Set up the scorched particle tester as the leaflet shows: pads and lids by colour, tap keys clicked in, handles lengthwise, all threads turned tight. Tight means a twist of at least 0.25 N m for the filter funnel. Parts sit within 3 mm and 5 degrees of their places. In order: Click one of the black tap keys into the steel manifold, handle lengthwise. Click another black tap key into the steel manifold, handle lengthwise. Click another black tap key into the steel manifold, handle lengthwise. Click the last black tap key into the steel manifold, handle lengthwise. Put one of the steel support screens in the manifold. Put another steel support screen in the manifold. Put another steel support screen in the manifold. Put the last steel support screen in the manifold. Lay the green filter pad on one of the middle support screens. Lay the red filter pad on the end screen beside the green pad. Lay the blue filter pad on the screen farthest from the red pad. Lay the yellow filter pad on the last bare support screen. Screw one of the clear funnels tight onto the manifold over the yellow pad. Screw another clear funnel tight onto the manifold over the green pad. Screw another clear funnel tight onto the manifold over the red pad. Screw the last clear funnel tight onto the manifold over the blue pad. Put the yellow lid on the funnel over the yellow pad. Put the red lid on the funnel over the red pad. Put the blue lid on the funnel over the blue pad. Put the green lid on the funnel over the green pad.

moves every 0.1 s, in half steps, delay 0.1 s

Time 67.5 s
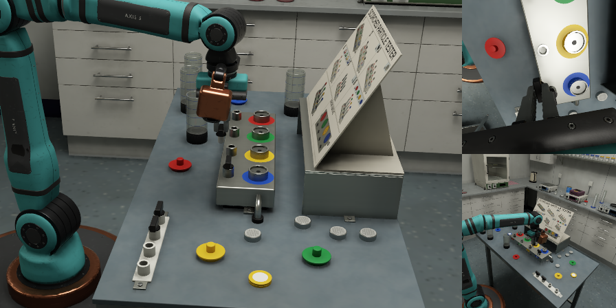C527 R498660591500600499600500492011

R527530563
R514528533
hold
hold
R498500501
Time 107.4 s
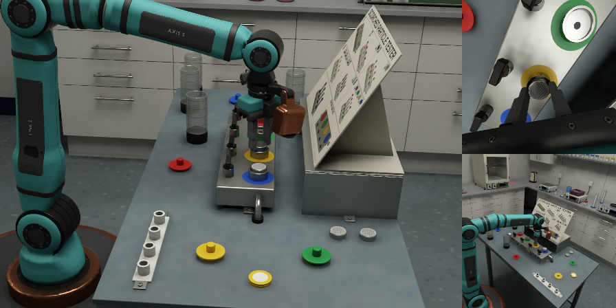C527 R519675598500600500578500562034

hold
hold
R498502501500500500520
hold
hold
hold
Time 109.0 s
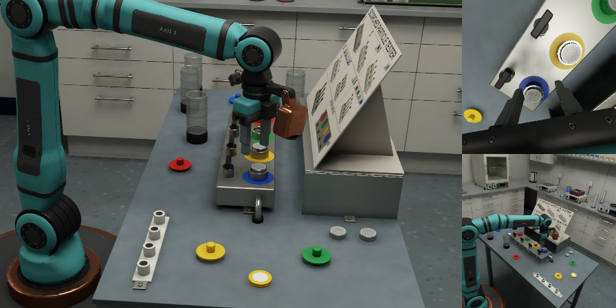C527 R514667573500600501564499577054

R513508376498468501500
R539510384497468499500
R564510400497468499500
R587510417500468500500
R605508436500468500500
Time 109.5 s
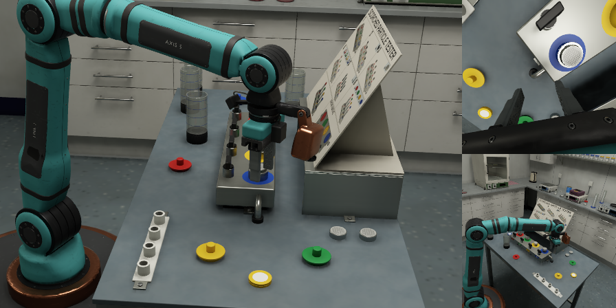C527 R522669547500600500543500590054

R616510451500468500500
R620516461497468499500
R618526468497468499500
R607542472499470498500
R589560476500472500500
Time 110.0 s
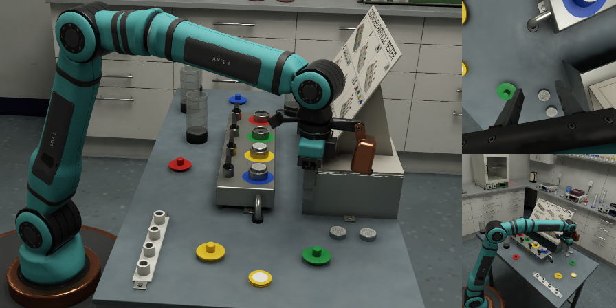C527 R547673537500600500519500598054

R563568481500478500500
R535562490
R512542498
R500522500
hold
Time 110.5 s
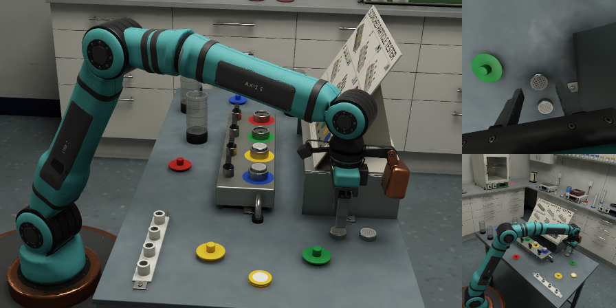C527 R558686534499600500507500600054

hold
hold
hold
R498514501
R500530500
R500536500
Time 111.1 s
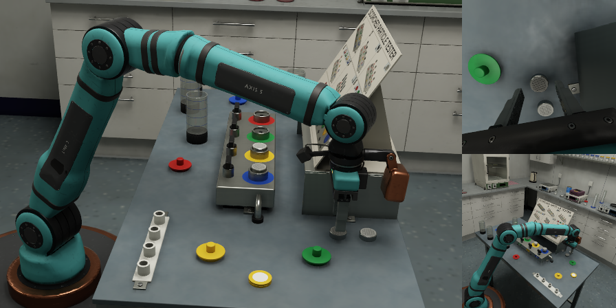C527 R558688534500600500508500600054

R500528500
R498512501
hold
hold
hold
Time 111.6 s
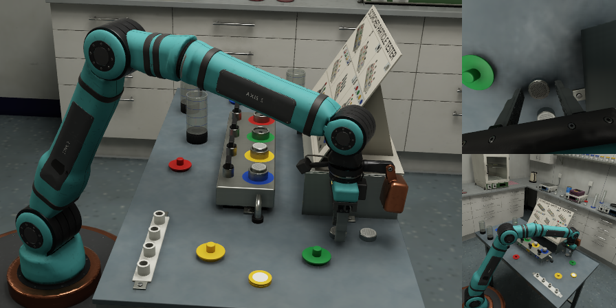C527 R559693534500600500508500600054

R498498501500500500460
R498498501500500500460
R498498501500500500460
R498498501500500500490
R498488501500500500490
R497470499499500498490
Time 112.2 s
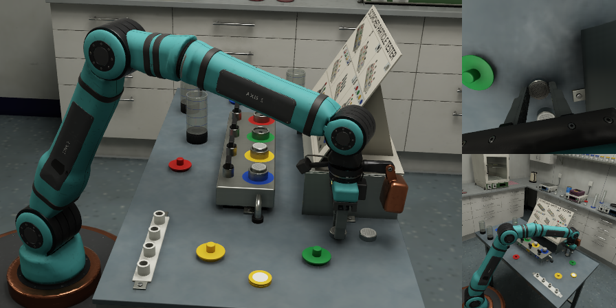C527 R559693534499600500508500600034

R491442499499502498500
R480414499500508500500
R465400498500514500500
R444404497500520500500
R420422497500522500500
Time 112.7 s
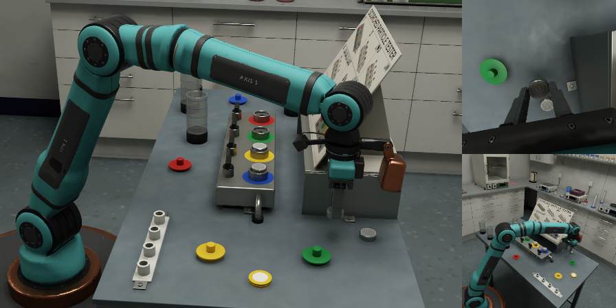C527 R554677534500600500515500599034

R399446496500524500500
R391466504500522500500
R398478518500522500500
R412482545500520500500
R427482569501520502500
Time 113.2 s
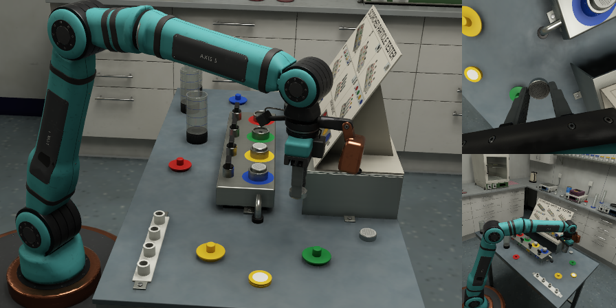C527 R532669536501600500532500595034

R443480595501522502500
R456478614501524502500
R467478627500526500500
R476478632500526500500
R485478635502528499500
